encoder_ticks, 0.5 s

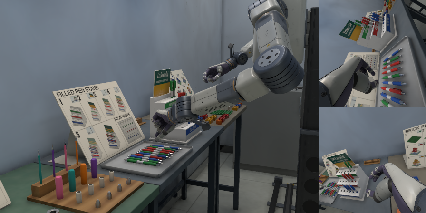R joints 15 97 -56 129 -119 -6 -103, 389 -250 1072, 5 82 -57, 99 -11 -8, 30, tips 15 24 124, 24 69 126, 7 69 125, -10 40 66, -22 39 60. L joints -28 57 -7 108 -63 14 68, 429 328 906, 61 1 -79, -41 86 -31, 7, tips 15 -31 124, 16 -62 125, 6 -44 74, -10 -40 66, -21 -40 59. Torso joints 845. Base. Camera -65 1373 1221, 41 -89 -17, -91 -42 -1
2214,3153,1408,3516,694,1979,871,30,15,24,124,24,69,126,7,69,125,-10,40,66,-22,39,60,1728,2700,1971,3274,1336,2208,2823,7,15,-31,124,16,-62,125,6,-44,74,-10,-40,66,-21,-40,59,845,0,0,2048

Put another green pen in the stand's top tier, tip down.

2214,3154,1407,3516,694,1978,869,31,15,23,125,24,69,125,7,69,125,-10,40,66,-21,39,60,1784,2562,2128,3043,1352,2568,2303,6,15,-32,124,15,-62,125,6,-44,74,-10,-40,66,-21,-40,59,845,0,0,2048
